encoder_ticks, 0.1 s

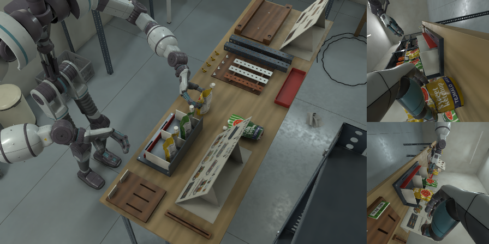R joints 16 70 -26 132 33 -30 -35, 577 -265 196, 84 -14 -52, 17 99 1, 34, tips 21 31 153, 30 85 154, 5 85 154. L joints 16 49 -26 106 78 -14 -105, 693 260 81, 94 3 -34, -6 99 -9, 79, tips 20 -10 156, 29 -109 157, 5 -111 156. Torso joints 564. Base. Camera 1216 -812 1499, -30 51 -81, 87 50 -1
2225,2848,1753,3555,2421,1710,1653,34,21,31,153,30,85,154,5,85,154,2233,2607,1755,3257,2931,1884,859,79,20,-10,156,29,-109,157,5,-111,156,564,0,0,2048

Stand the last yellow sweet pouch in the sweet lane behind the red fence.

2225,2849,1754,3555,2420,1711,1654,34,21,30,153,30,85,155,5,85,154,2234,2608,1754,3255,2932,1882,860,119,22,16,151,30,-132,152,5,-135,153,564,0,0,2048
